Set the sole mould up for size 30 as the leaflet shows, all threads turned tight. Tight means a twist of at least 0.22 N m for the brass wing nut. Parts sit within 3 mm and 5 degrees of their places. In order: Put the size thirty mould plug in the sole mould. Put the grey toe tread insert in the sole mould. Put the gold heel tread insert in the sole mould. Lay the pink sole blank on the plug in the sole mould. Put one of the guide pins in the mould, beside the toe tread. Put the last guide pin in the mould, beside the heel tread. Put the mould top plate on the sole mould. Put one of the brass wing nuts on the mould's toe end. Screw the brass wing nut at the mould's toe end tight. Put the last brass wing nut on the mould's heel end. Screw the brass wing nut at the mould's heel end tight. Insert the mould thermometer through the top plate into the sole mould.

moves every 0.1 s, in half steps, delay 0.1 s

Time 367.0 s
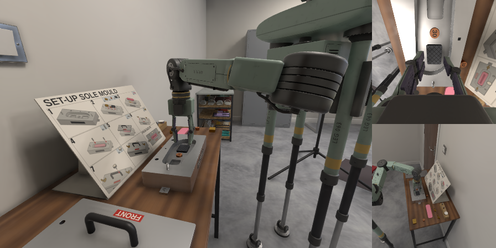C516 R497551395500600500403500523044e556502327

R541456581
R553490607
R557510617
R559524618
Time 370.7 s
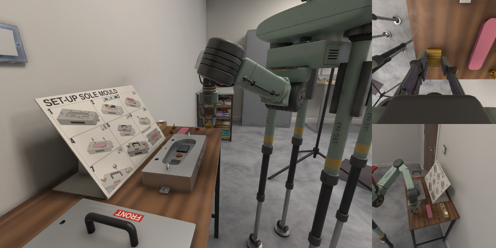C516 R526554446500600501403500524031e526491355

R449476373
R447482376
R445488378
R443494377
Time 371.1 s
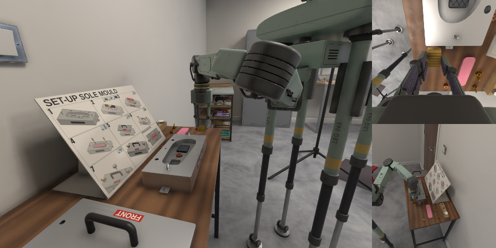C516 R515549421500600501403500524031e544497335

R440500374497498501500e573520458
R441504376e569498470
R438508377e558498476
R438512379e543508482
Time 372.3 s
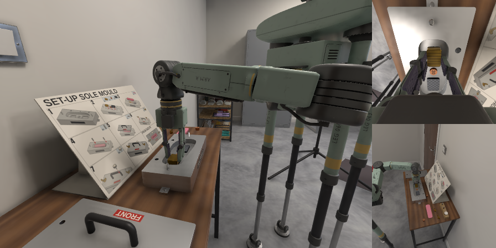C516 R490557370500600500403500523031e566507322

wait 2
R500502500
R500506500
R500510500
R500510500
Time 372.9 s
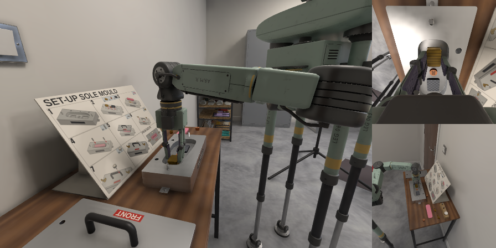C516 R490558370500600500403500523031e566508322

R500510500
R500508500
R500508500
R500508500
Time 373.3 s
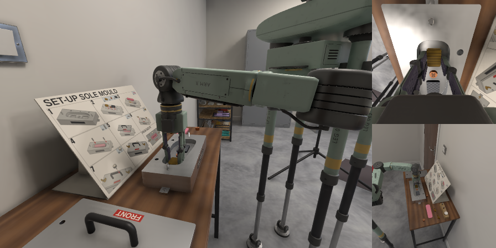C516 R490560370500600500403500523031e566509322

hold
hold
R500500500
hold
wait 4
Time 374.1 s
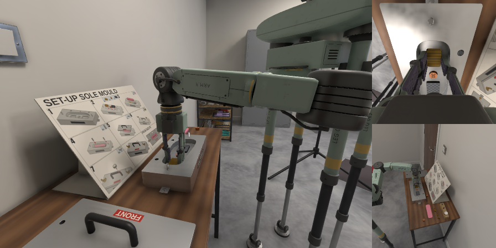C516 R490560370500600500403500523031e566509322

R500500500500500500510
R500500500500500500505
hold
hold
R500492500
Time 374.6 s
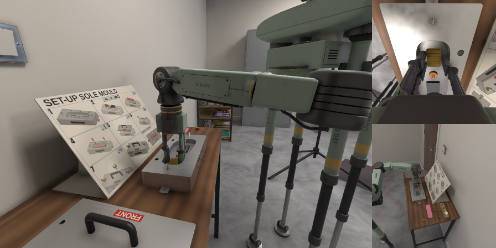C516 R490560370500600500403500523036e566509322

R500478500
R501452503
R501426504
R501422526
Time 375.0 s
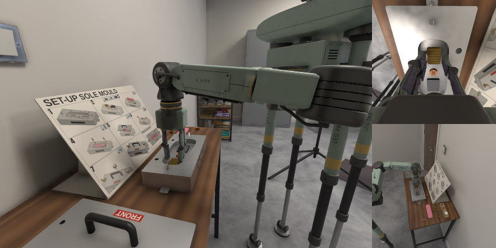C516 R490556370500600500403500523036e566507322

R501432560
R503460597500502500519
R503486618
R504504629500502500500
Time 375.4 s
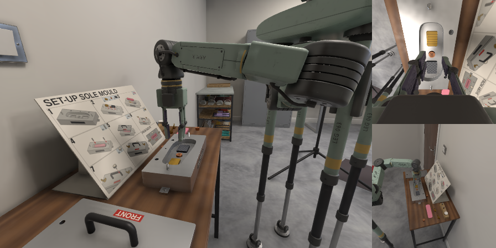C516 R491542381500600500403500523037e561498326

R504510629500502500500
R503516631
R504522629503502499500
R503528627503502499500
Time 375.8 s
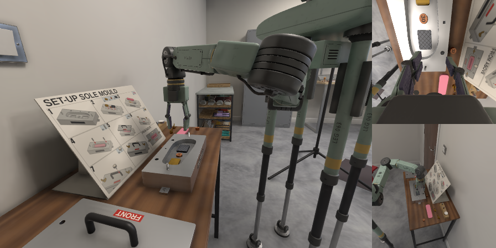C516 R492544408500600499403500524055e545494336

R503532627502502501500
R500538628
R499542625502502501500
R499542619
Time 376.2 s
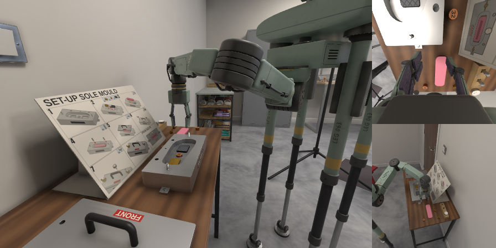C516 R493550434500600500403500526055e528493351

R500540611
R500540587
R498536546
R499526515
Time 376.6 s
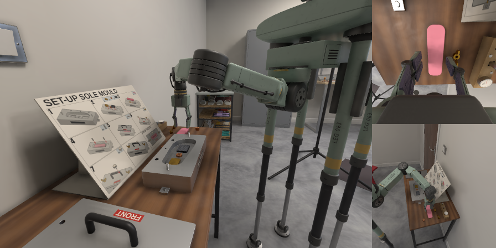C516 R493559456500600500404500526055e516495369

R499512502
hold
R498500499
hold
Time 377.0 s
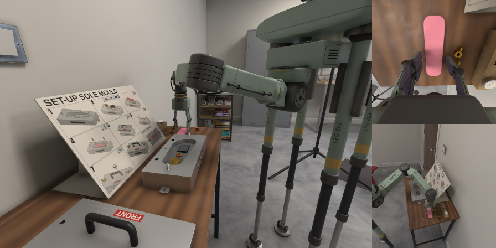C516 R493562458500600500404500526055e515497370

R500506500
R500516500
R500524500
R500526500
R501520498500500500484
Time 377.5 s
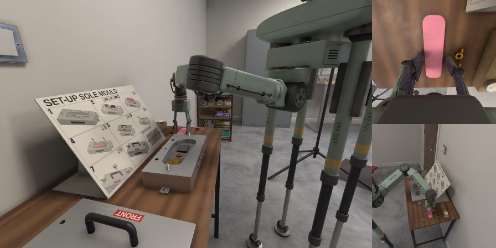C516 R493565458500600501404500526055e514498370

hold
hold
hold
hold
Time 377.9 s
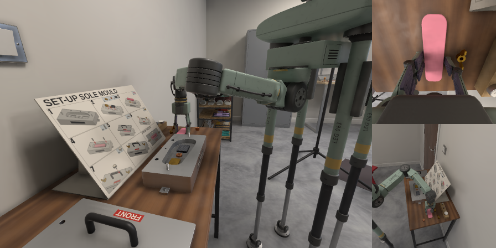C516 R493568458500600501403500526045e514499370

hold
R500490500
R500472500
R500446489
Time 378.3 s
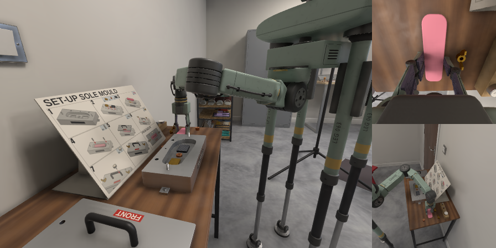C516 R493567458500600501404500526043e514499370

R500418472
R500414441
R503432405
R505462376498498499500
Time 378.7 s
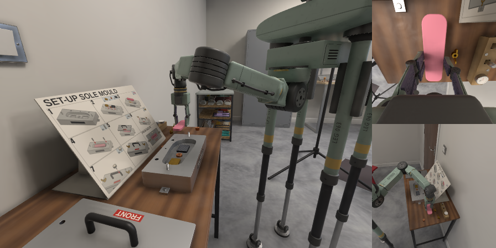C516 R493553452499600501403499526043e519493365

R505482363
R505492359498498499500
R505496353
R504496355499498497500
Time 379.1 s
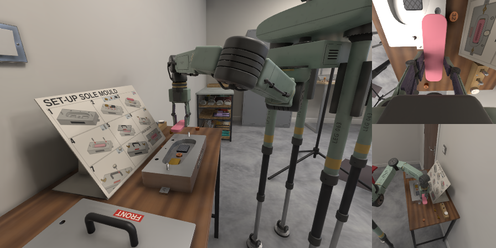C516 R493547425499600501403499525043e535493344

R504496356
R504508367498498499500
R503530386
R502546418498498499500
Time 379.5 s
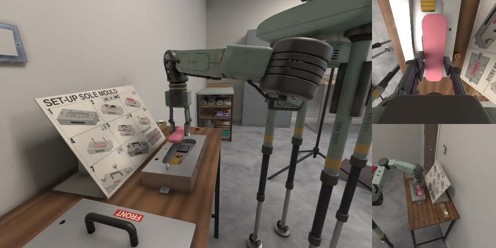C516 R494547396500600501403500524043e554497329

R501550458
R500538489e505528491
R500522500e499518496
R499508502
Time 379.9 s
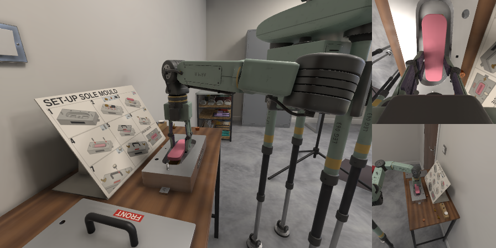C516 R494556385500600500403500523043e561504325

R500502500
hold
hold
R500502500
R500506500
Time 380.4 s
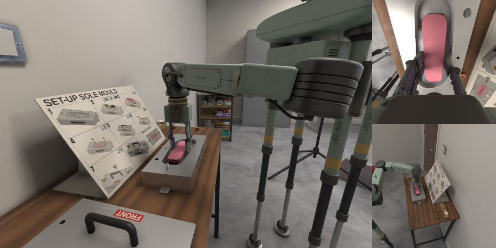C516 R494557385500600500403500523043e561505325

R500510500
R500510500
R499508502
R500500500
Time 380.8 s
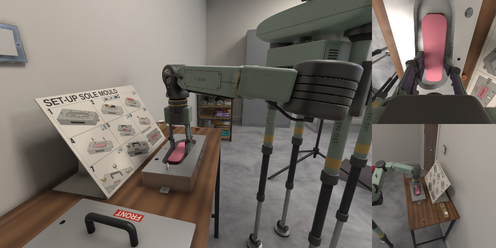C516 R494559385500600500403500523043e561505325

hold
hold
hold
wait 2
R499500502500500500510
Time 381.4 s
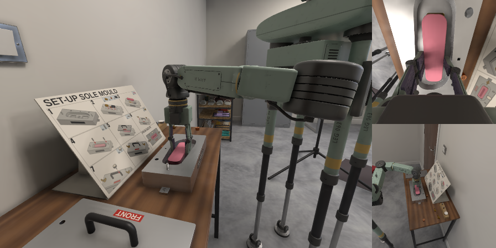C516 R494559385500600500403500523043e561505325

R499500502500500500505
hold
hold
R500496500
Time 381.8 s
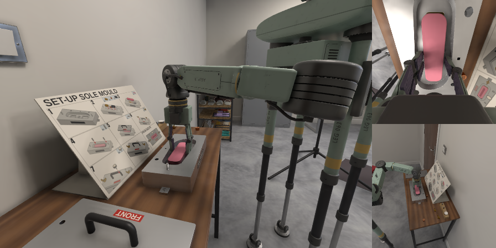C516 R494559386500600500403500523048e560505325

R500482500
R498466506
R492450533
R485446565500500500474
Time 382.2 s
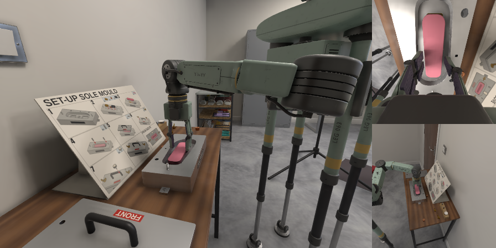C516 R494554386500600500403500523048e560504325

R474458599
R469474621
R464486632
R461490630
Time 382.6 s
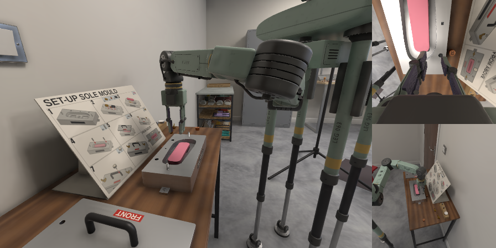C516 R489546407500600500403500523029e546496334

R454492626
R448496626
R441500621
R436504617
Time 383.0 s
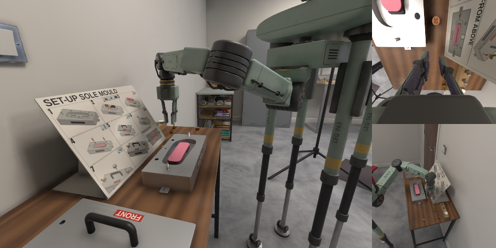C516 R480545433501600499403501523022e526492353

R428508614
R423512610
R424514602
R432516588
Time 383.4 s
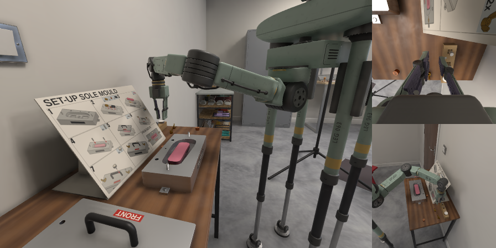C516 R466546457501600499403501523022e513493377

R453524557
R475528527
R490518505
hold
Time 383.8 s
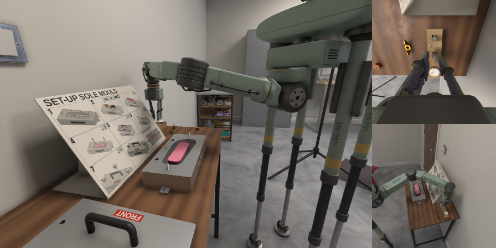C516 R458551468501600500403501523022e507497393

hold
hold
hold
R500514500
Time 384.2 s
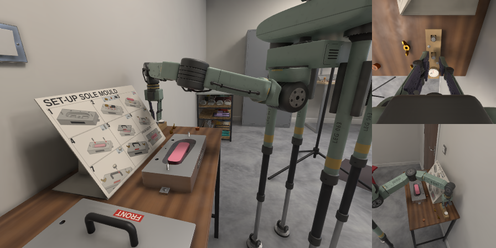C516 R457551468500600500403500523022e507497393

R500526500
R500534500
R500530500500500500477
R502520501
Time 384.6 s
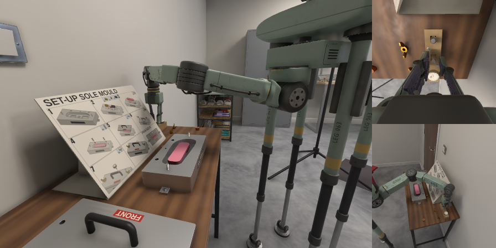C516 R457556468500600500403500523022e507499392

hold
R500500500
hold
hold
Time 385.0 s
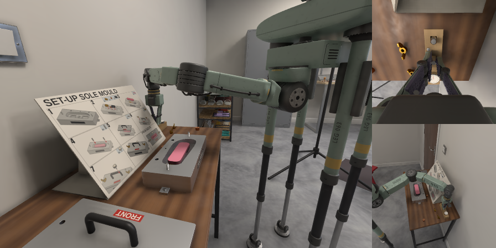C516 R457557468500600500403500523010e507500392

hold
hold
R500496500
R500482500
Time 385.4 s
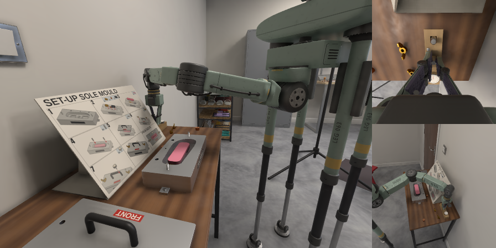C516 R457557468500600500403500523009e507500392

R501462496
R513440477
R524432451
R544448414
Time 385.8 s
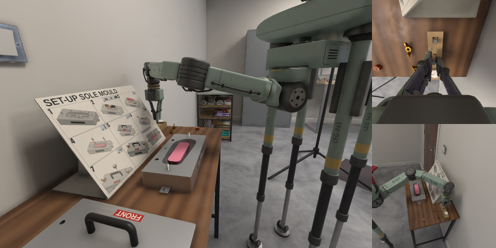C516 R459549465500600500403500523009e508497391

R557474385
R563492370
R563496368
R563502368
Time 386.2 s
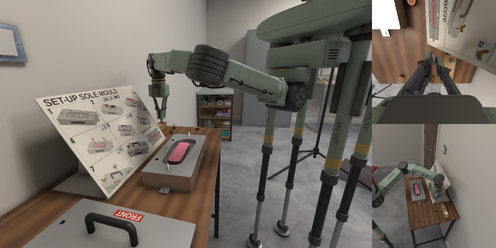C516 R470543442499600500403499523009e517492369

R560508364
R557514368
R549516384
R534522414
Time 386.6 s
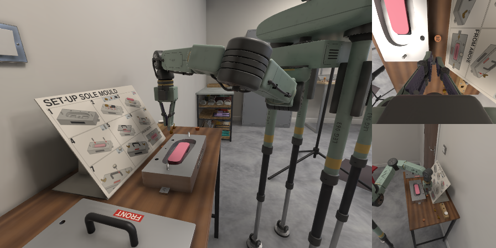C516 R482545415499600500403499523009e534493345

R517524455
R506520485
R501512496
hold
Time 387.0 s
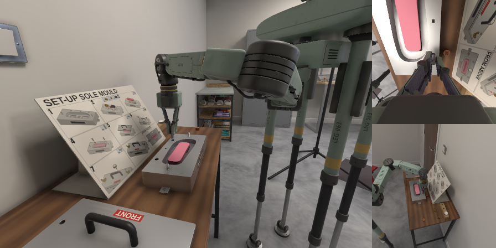C516 R485549406500600500403500523009e542496337

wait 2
R500502500
R500508500
R500512500
R500512500
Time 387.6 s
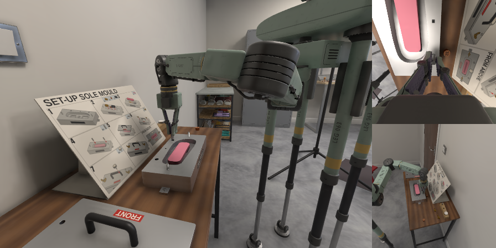C516 R485550406500600500403500523009e542497337

R500510500
R500510500
R500512500
R500512500
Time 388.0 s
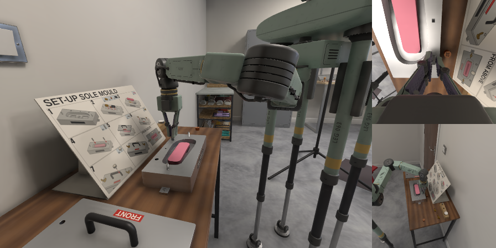C516 R485552406500600500403500523009e542498336

R500512500
R500510500
R500512500
R500512500
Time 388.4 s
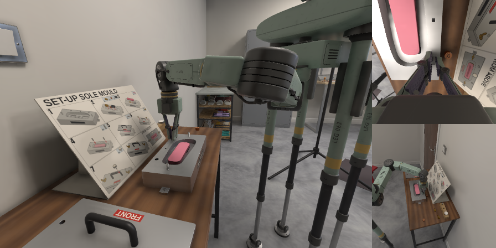C516 R485555406500600500403500523009e542499336

R500510500
R500500500
hold
hold
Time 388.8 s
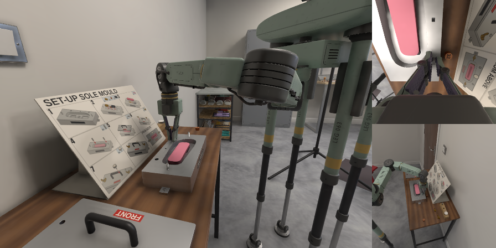C516 R485556406500600500403500523009e542499336

hold
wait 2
R500500500500500500510
hold
hold
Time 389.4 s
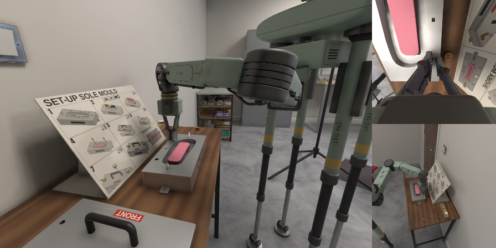C516 R485556406500600500403500523009e542499336

hold
R500498500
R500482500
R499462502
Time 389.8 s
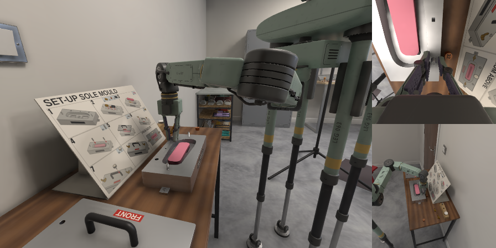C516 R485555406500600500403500523019e542499336

R497438520500512500500
R494422545500528500500
R492436586500552500500
R486464620500574500503
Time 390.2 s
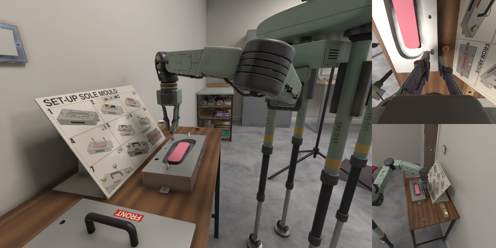C516 R485544410500600500405500532019e540494339

R474488640500590500500
R459498641500600500500
R437512626500604500500
R414524611502610501500
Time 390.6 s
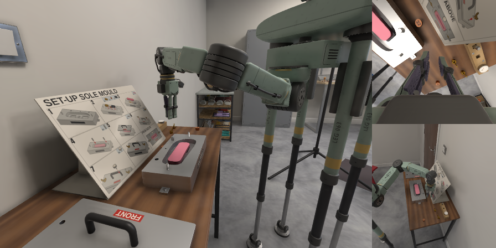C516 R480539436500600500439500579022e522494358

R399536584502604501500
R393542559501594503500
R418544532501564503500
R452542514501536503500
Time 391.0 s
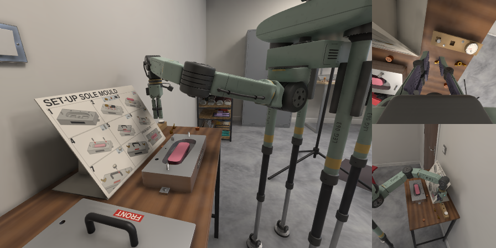C516 R461545455501600500507500600022e509501381

R482526502
R494510498
R499502497499500502500
hold
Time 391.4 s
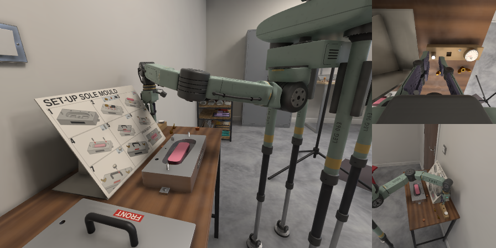C516 R455551457501600500523500597022e507504385

hold
R500512500
R500524500
R500534500
